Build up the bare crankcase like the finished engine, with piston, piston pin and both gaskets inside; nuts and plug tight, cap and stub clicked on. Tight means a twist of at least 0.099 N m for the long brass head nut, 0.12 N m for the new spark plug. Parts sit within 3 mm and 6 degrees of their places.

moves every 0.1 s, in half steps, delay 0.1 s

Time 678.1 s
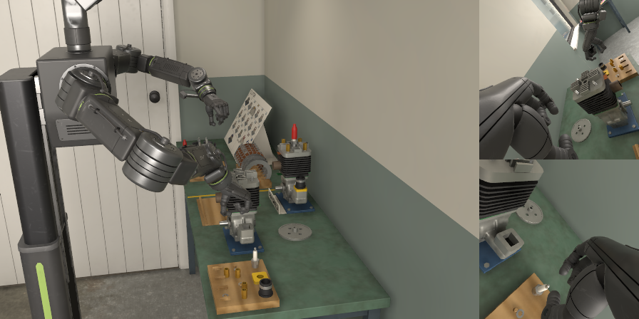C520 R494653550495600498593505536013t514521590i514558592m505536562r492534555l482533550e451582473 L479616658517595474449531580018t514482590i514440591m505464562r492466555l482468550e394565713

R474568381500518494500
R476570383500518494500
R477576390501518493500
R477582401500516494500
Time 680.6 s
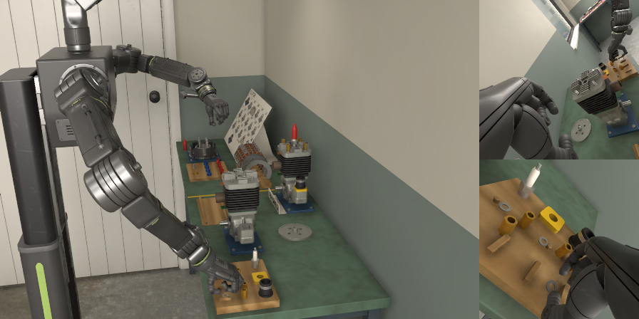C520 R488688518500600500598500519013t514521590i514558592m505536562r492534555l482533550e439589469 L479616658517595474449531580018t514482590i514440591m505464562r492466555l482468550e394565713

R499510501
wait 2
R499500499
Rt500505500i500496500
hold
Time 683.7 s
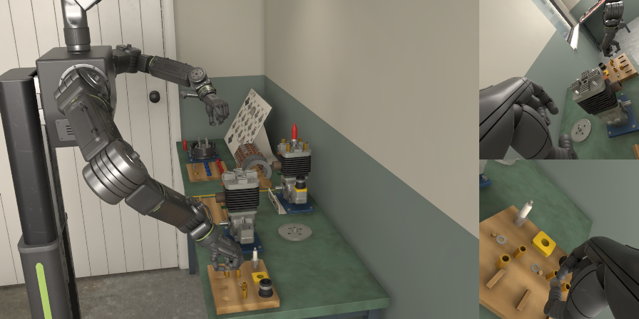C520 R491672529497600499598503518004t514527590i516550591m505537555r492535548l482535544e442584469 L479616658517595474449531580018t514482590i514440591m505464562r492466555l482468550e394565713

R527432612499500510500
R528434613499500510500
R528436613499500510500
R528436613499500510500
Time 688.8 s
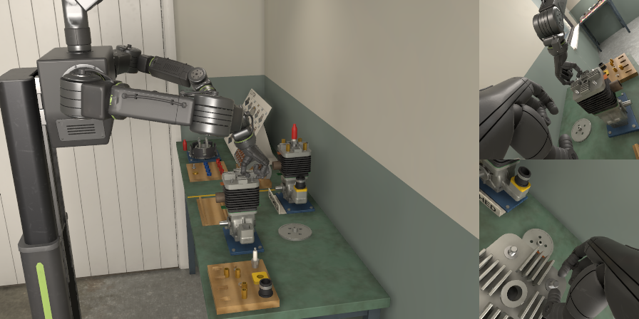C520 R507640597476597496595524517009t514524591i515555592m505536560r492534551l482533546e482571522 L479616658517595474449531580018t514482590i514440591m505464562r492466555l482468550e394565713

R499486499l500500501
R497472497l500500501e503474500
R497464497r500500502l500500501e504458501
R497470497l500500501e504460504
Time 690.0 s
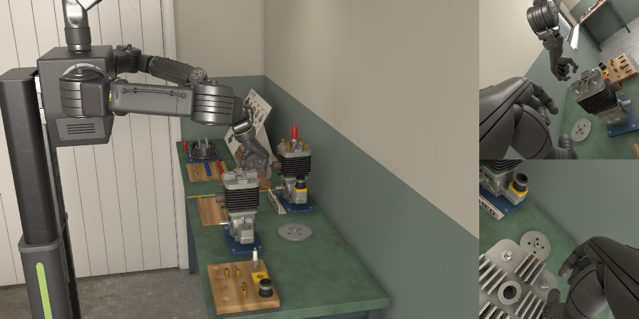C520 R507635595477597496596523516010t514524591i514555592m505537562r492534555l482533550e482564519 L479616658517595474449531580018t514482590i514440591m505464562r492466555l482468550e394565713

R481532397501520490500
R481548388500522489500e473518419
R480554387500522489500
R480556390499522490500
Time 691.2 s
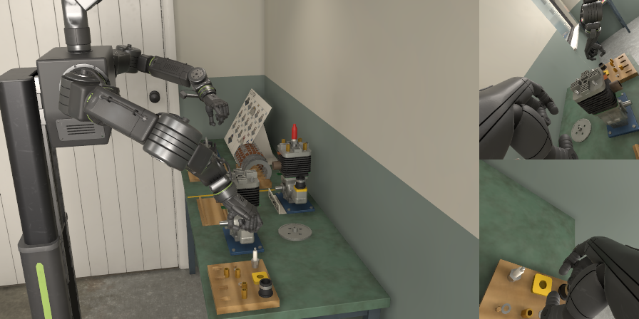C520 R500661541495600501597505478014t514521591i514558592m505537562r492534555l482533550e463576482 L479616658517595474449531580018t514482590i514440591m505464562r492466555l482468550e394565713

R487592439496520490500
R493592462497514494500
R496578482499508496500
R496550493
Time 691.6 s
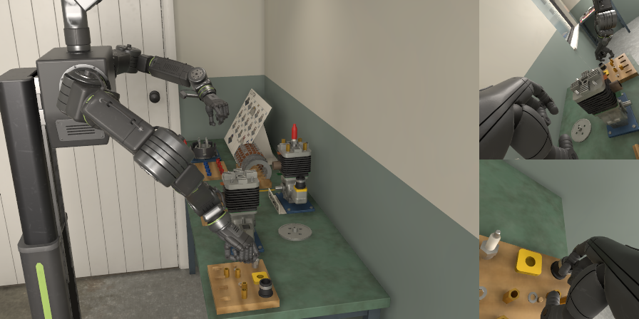C520 R498677531500600500595500468014t514521591i514558592m505537562r492534555l482533550e461584484 L479616658517595474449531580018t514482590i514440591m505464562r492466555l482468550e394565713

R496522499
R497504500
hold
hold
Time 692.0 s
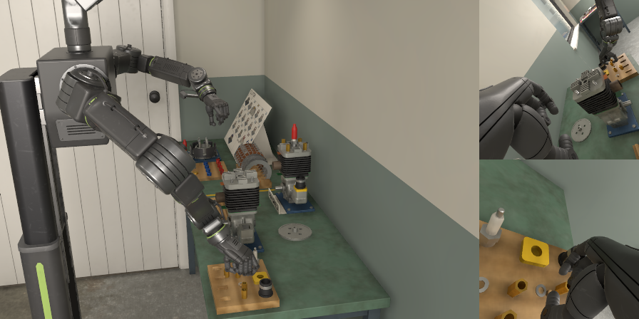C520 R498682530500600500594500467014t514521591i514558592m505537562r492534555l482533550e461586484 L479616658517595474449531580018t514482590i514440591m505464562r492466555l482468550e394565713

hold
hold
R500500500
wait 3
R499508501
R499518501
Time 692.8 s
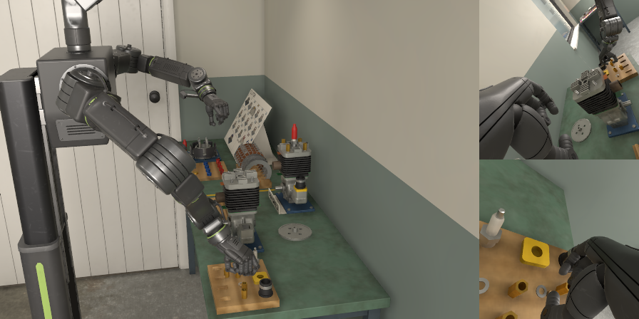C520 R498682531500600500594500467014t514521591i514558592m505537562r492534555l482533550e461587485 L479616658517595474449531580018t514482590i514440591m505464562r492466555l482468550e394565713

R499528501e510512518
R499534501
R499530501
R497526500
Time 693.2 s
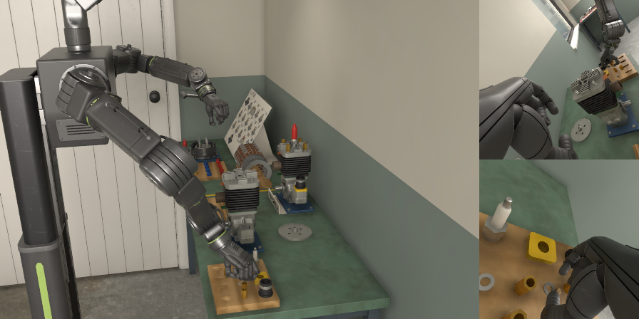C520 R498687531500600500594500467014t514521591i514558592m505537562r492534555l482533550e462589488 L479616658517595474449531580018t514482590i514440591m505464562r492466555l482468550e394565713

R499516499
R497510497
Rt500505500i500495500
hold
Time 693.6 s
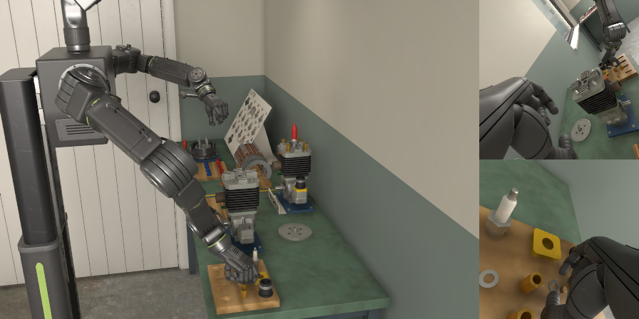C520 R498689531501600499594499467013t514521591i514557592m505537562r492534555l482533550e462590489 L479616658517595474449531580018t514482590i514440591m505464562r492466555l482468550e394565713

Ri500495500
Ri501495500
Rt500501500i501495500
Rt500501500i501495500
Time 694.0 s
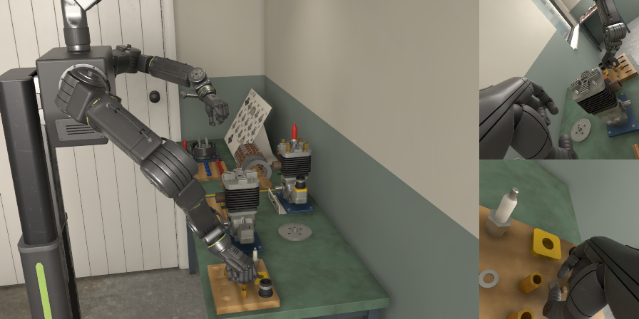C520 R499689531501600499594498467005t514526591i515551592m505537562r492534555l482533550e462591489 L479616658517595474449531580018t514482590i514440591m505464562r492466555l482468550e394565713

Rt500502500i500495500
Rt500503500i500495500
Rt500504500i500495500
Rt500504499i501496499
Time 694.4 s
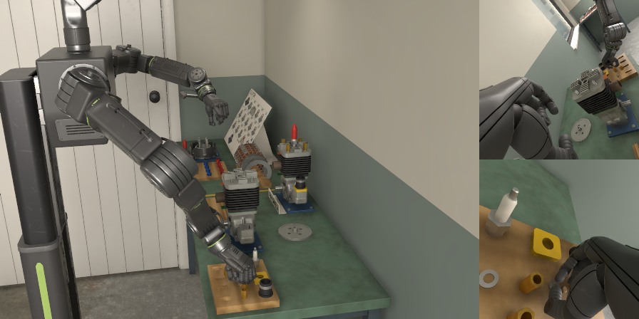C520 R499689531501600499594498467000t514529591i516545592m505537562r492534555l482533550e462591489 L479616658517595474449531580018t514482590i514440591m505464562r492466555l482468550e394565713

Rt500504499
Rt500504500
R497506497t500504500i500499500
R497502497t500504500
R497496497t500500499
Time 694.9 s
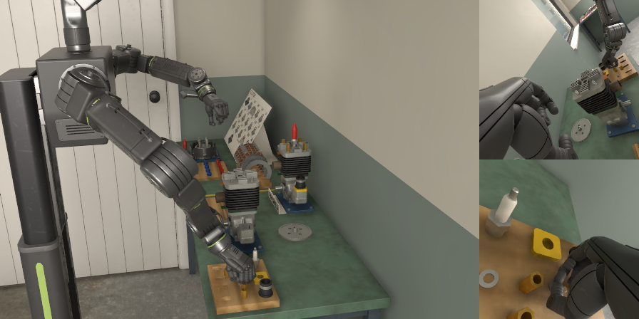C520 R499689531501600499594498467000t514533591i516543592m505537562r492534555l482533550e462590489 L479616658517595474449531580018t514482590i514440591m505464562r492466555l482468550e394565713

R497490497t501502498i501497498m500500499r500500499l500500499
R497476497m500500498r500500498l500500498
R497460500t501504499i501496498m500500497r500500497
R497458500t500502500i500497499l500500498
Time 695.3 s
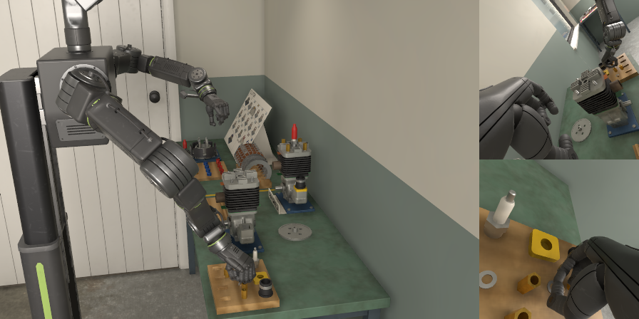C520 R498686531501600500594499467000t515533590i517543591m505537561r492534554l482533548e462588487 L479616658517595474449531580018t514482590i514440591m505464562r492466555l482468550e394565713

R497472500m500500497r500500498l500500498
R499488499t500502499r500501498
hold
hold
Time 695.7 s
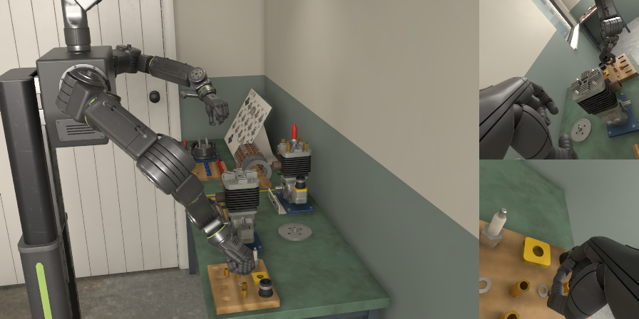C520 R498682531500600500594500467000t514533591i516542592m505537557r492534551l482533546e461587485 L479616658517595474449531580018t514482590i514440591m505464562r492466555l482468550e394565713

hold
R499498499t500501499i500499499
Rt500495500i499506500m500500502r500500502l500500501
Rt500489501i498514500m500500504l500500503
Rt500488501i498514500m500500502
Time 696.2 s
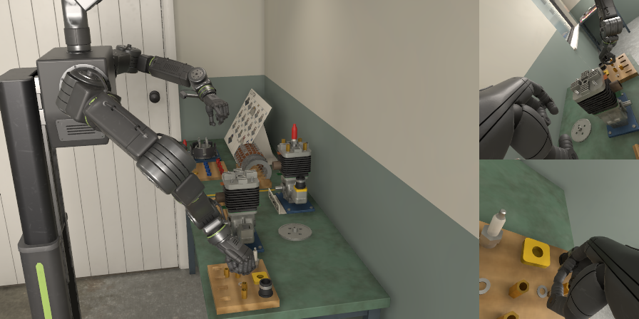C520 R498682531500600500594500467000t514529590i516548592m505537559r492534552l482533547e461586485 L479616658517595474449531580018t514482590i514440591m505464562r492466555l482468550e394565713

Rt500492500m500500502r500500502l501499502
Rm500500502l500500501
Rr500500502l500500501
R497500497i500501500
R497508497r500499501
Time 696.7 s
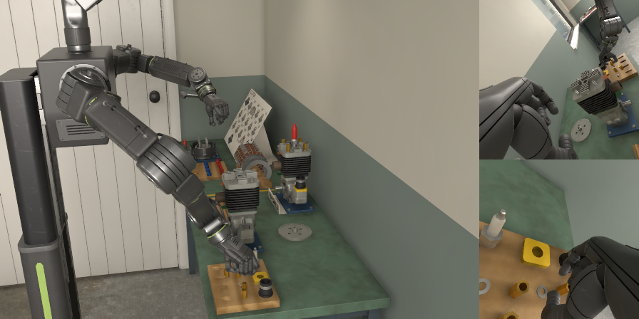C520 R498682531500600500594500467013t514521591i514558592m505537562r492534555l482533550e461586485 L479616658517595474449531580018t514482590i514440591m505464562r492466555l482468550e394565713

R497518497
R497528500
R497534500e509518520
R500532500
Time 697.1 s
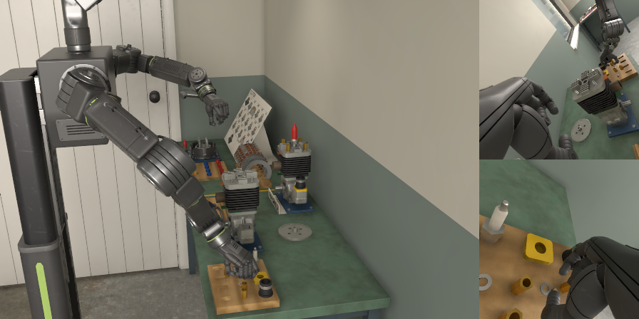C520 R498686531500600500594500467013t514521591i514558592m505537562r492534555l482533550e461589487 L479616658517595474449531580018t514482590i514440591m505464562r492466555l482468550e394565713

R499526499
R497516500
R496510499
Rt500505500i500495500
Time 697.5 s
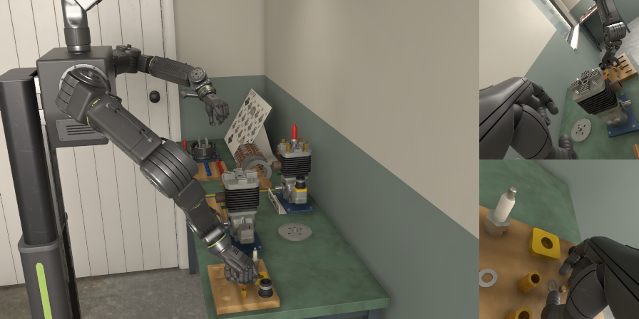C520 R498689531501600500594499467013t514521591i514558592m505537562r492534556l482533550e462590488 L479616658517595474449531580018t514482590i514440591m505464562r492466555l482468550e394565713

hold
Ri500495500
Ri500495500
Ri500495500
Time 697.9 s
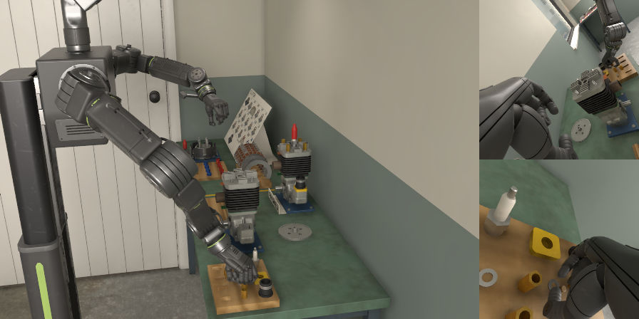C520 R498689531501600499594498467006t514526591i515552592m505537562r492533555l482533550e462590488 L479616658517595474449531580018t514482590i514440591m505464562r492466555l482468550e394565713

Rt500501500i501495500
Rt501502500i501495500
Rt501503500i501495500
Rt500504500i500495500
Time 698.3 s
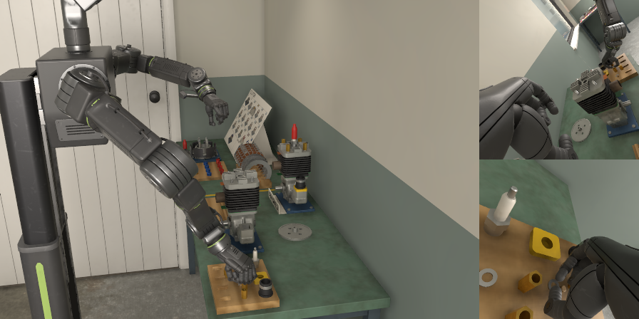C520 R498689531501600499594498467001t515528591i516546592m505537562r492533555l482533550e462591489 L479616658517595474449531580018t514482590i514440591m505464562r492466555l482468550e394565713

Rt500504500i500496499
Rt499504500
Rt500504500
R497506497t500504500i500499500
R496504499i500499500
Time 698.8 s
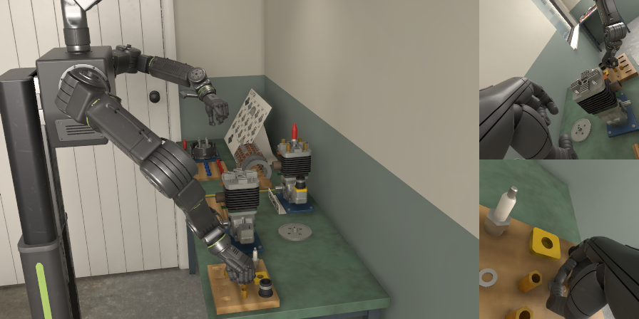C520 R498689531501600499594498467000t514533591i516543592m505537562r492533555l482533550e462591488 L479616658517595474449531580018t514482590i514440591m505464562r492466555l482468550e394565713

R496498499t501503498i501497498m500500499r500500499
R496490499i501496498m500500498r500500498l500500498
R499476499m500500497
R499458499m500500497r500500498
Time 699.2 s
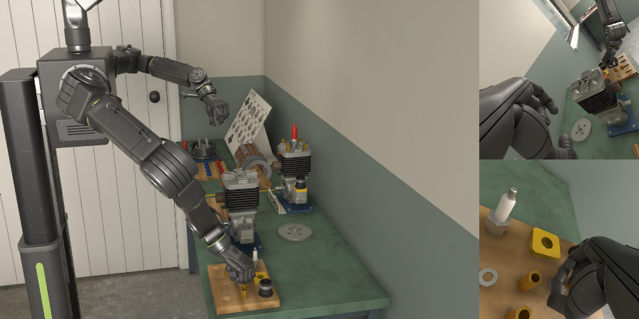C520 R498687531501600500594499467000t515534591i516542592m505537560r492533554l482533549e462590487 L479616658517595474449531580018t514482590i514440591m505464562r492466555l482468550e394565713

R497458500r500500498l501500498
R499472499t500503499m500500498
R499488499r500501498l500501498
hold
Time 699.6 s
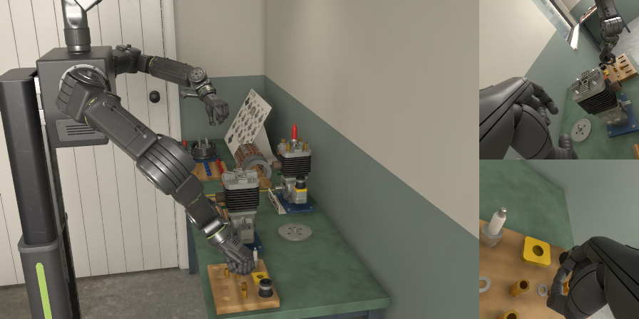C520 R498682531501600500594500467000t515533591i516542592m505537558r492534552l482533547e461587485 L479616658517595474449531580018t514482590i514440591m505464562r492466555l482468550e394565713

Rt500502498i500498498
hold
R499480501500498500500
R499448504500494500500e499468484
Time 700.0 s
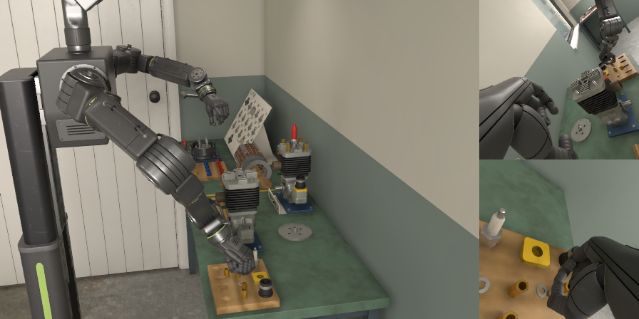C520 R498681531500600500594500467000t514533590i516542591m506537557r492534551l482534546e461586484 L479616658517595474449531580018t514482590i514440591m505464562r492466555l482468550e394565713

R497418517500484497500e497454477
R494406537499472496500e499452479
R490408558497462494500e506460492
R492416576499458493500e513468501
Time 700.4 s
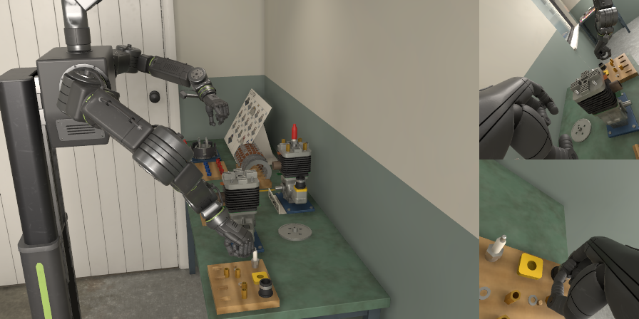C520 R498667536503600500598497480000t514533590i516542591m506537557r492534551l482534546e461578481 L479616658517595474449531580018t514482590i514440591m505464562r492466555l482468550e394565713

R492428591500456494500e523474514
R490438598500454494500e530482527
R490442600500454494500t500502499e534482534
R489444602501454493500i500499499e537480540
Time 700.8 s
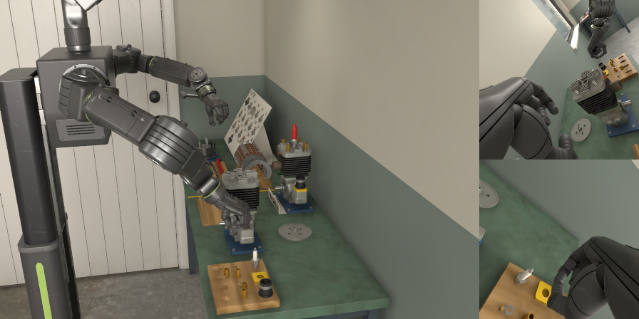C520 R496655552506600500600494507000t514533590i516542591m506537557r492534551l482534546e465575485 L479616658517595474449531580018t514482590i514440591m505464562r492466555l482468550e394565713

R489446602501456493500
R489448602503456494500i501499499
R490448603503456494500
R489448602503456494500e537474551
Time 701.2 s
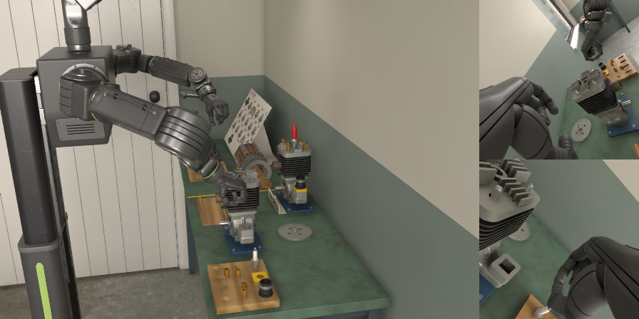C520 R495646570509600503594490533000t514533590i517543591m505537557r492534551l482534546e471571492 L479616658517595474449531580018t514482590i514440591m505464562r492466555l482468550e394565713

R490448603504456493500e537470557
R489452602504454493500e534470559
R490464595504458496500e528480557
R490486578504466496500e523492551
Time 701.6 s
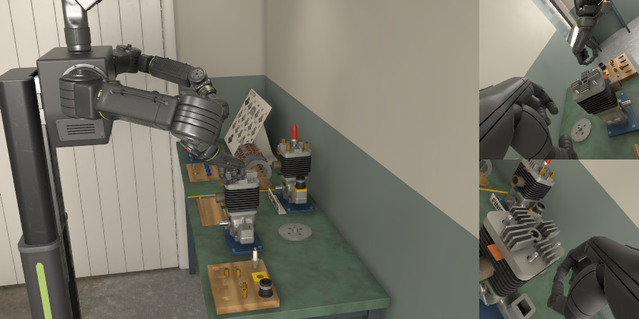C520 R493638589512599507581486557000t514533590i517543591m505537557r492534551l482534546e477567503 L479616658517595474449531580018t514482590i514440591m505464562r492466555l482468550e394565713

R493502552503478497500e514506537
R496506527e509504523
Ri500498499e503504508
hold
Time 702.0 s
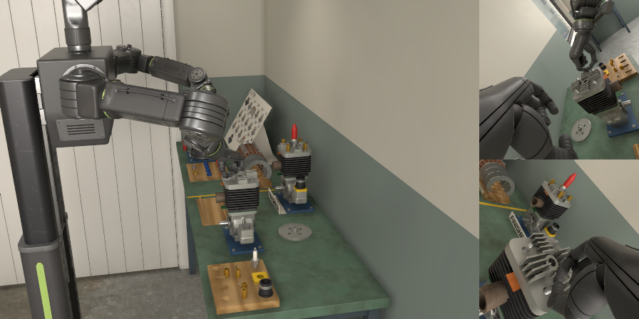C520 R492638596512599510575485564000t514533590i517543591m505537557r492534551l482534546e479567508 L479616658517595474449531580018t514482590i514440591m505464562r492466555l482468550e394565713

hold
hold
hold
R499484499
R499472499
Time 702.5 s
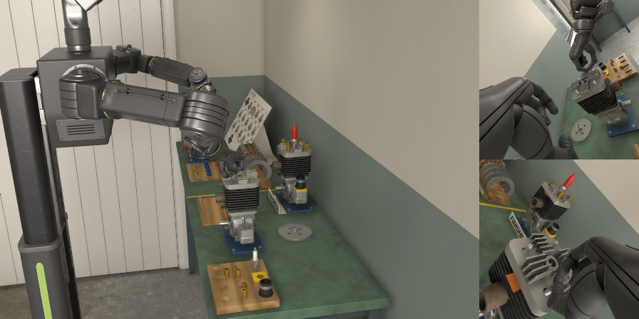C520 R492638596512599510575484564000t514533590i517543591m505537557r492534551l482534546e479567508 L479616658517595474449531580018t514482590i514440591m505464562r492466555l482468550e394565713

R497472497
hold
hold
hold
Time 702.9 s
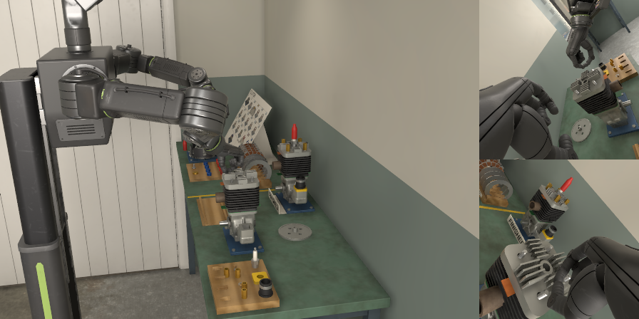C520 R492634596512599510575484564000t514533590i517543591m505537557r492534551l482534546e479565507 L479616658517595474449531580018t514482590i514440591m505464562r492466555l482468550e394565713

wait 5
Rt501501500i500499501
Rt501494507i498508509m500500501
Rt500478515i496527516m500500502r500500501l501500501
Rt497464513i496541511m500500504r500500502l501499502
Rt498466507i498537503m500500504l500499503
